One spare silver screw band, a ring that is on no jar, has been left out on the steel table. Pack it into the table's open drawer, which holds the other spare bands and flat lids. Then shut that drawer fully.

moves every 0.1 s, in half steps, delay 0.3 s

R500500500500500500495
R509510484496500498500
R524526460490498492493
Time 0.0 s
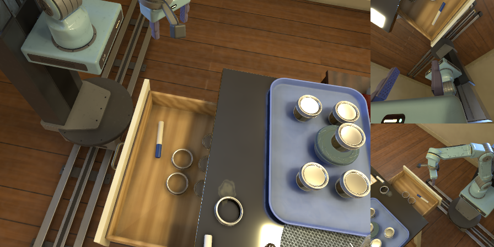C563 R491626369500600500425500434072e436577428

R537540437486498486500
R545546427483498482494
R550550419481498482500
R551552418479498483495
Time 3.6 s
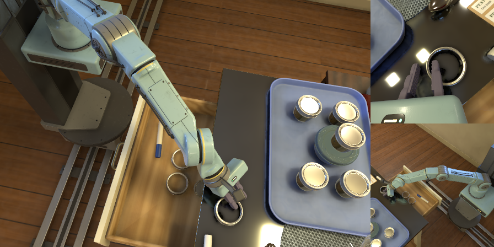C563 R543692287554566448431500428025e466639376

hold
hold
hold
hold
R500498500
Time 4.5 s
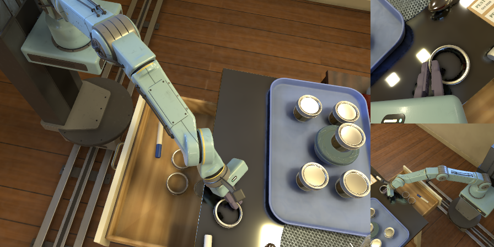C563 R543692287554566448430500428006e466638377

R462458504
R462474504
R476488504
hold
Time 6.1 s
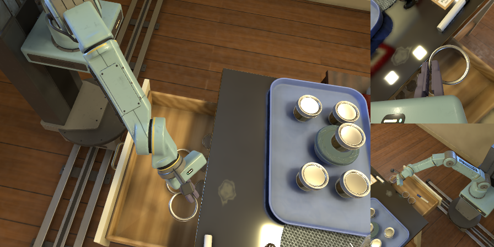C563 R511690291548569446426500433005e445615377

R494600499504504502500
R499592498501502502500
R501582502
R498568501
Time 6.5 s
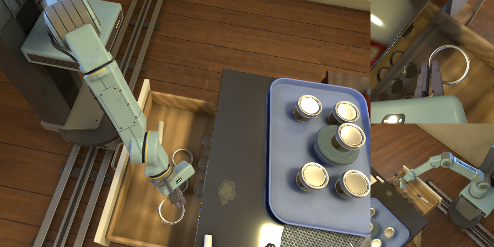C563 R507711291544572447423500436005e446625371

R500554500
R500544500
R500530500
R500516500
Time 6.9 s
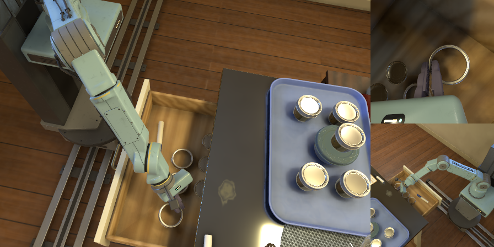C563 R507727291544572446423500436005e446636365

R500510500500500500520
hold
hold
hold
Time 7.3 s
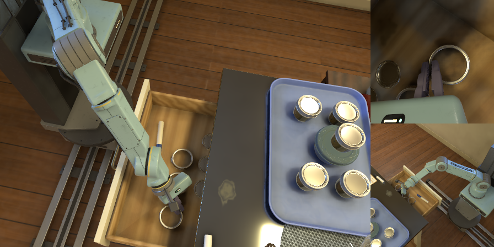C563 R507731291544572446423500436007e446639364

hold
hold
R497476499
R493452500
R477430505
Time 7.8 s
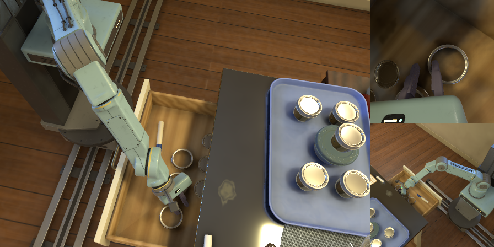C563 R507732291544572446423500436026e446639364

R459422515500498500500
R443418526499494498500
R432422535499492498500
R426426537500490500500
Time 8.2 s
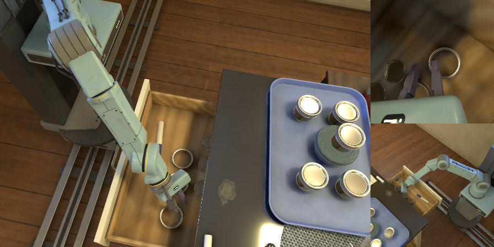C563 R504720291544572446423500436026e441627367

R424432541500488500500
R418444543499488498500
R412456544499490498500
R406470546499490498500
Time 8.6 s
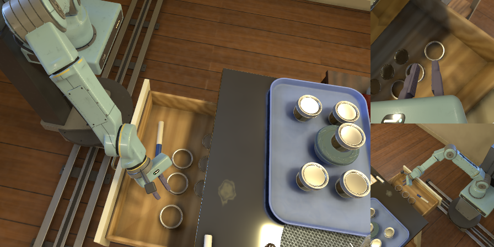C563 R489703299548571449427500431026e420611371

R403484545499488498500
R398500546499488498500
R407518545501488497500
R431550534501490497500e411538496
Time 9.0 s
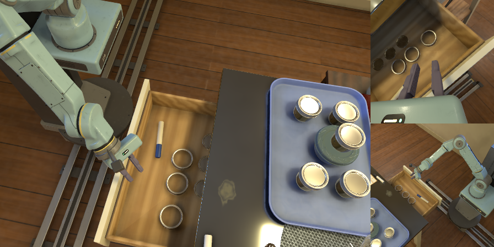C563 R469695309553570452433500426026e395605376

R456578520499490498500e437560474
R491582508500490500500e467568462
R510570501500492500500e492562459
R530542495
